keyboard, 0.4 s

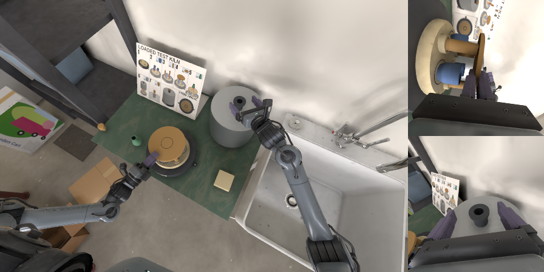R 164 575 408, -31 32 89, 95 0 33, 94. L -219 722 227, 63 -2 78, -1 -100 -1, 10. Base. Head 20 66. Camera 860, 0 91 41, 100 0 0

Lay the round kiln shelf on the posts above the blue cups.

L> k1 z13
